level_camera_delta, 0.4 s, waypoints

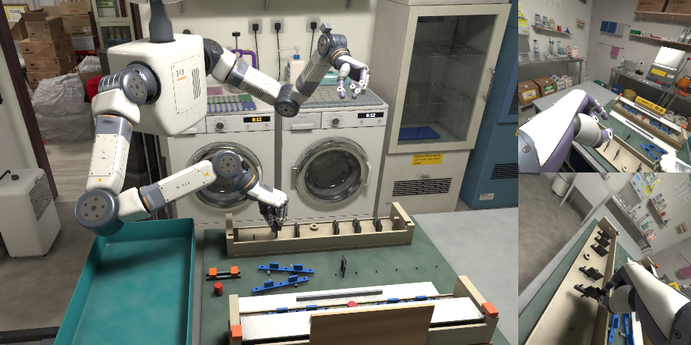R 37 639 882, 11 98 -16, 99 -11 0, 0, tips 15 41 124, 16 54 126, 7 44 65, -10 41 58, -22 41 52. L 243 342 1086, -31 62 -72, -85 15 50, 8, tips 15 -30 125, 15 -63 126, 6 -43 74, -10 -41 66, -21 -39 60. Camera 717, -1 47 88, 100 1 0

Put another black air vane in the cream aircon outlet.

R500510500500500500501t501507498i501493497m500500500r500500500l500500500 L500500500500501500499t501500499i500500500m500500499r500500500l500500500
